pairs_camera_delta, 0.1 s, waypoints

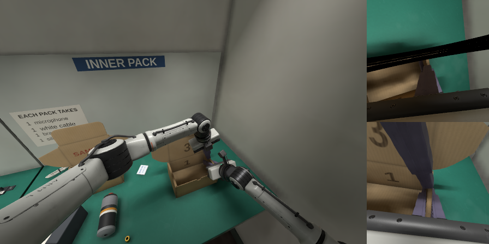R 130 224 685, -30 9 95, 93 -19 31, 9. L 127 178 638, 25 68 69, 90 -43 10, 0. Base. Camera 591, 0 -85 -53

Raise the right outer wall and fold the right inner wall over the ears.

R: position x=+0 y=+3 z=+2 rotation rx=-0.5 ry=-0.1 rz=+0.4 grip=-9 | L: position x=+0 y=-13 z=-7 rotation rx=+0.1 ry=-1.0 rz=+1.0 grip=+1 | base forward=+0 left=+0 turn_left=+0.0
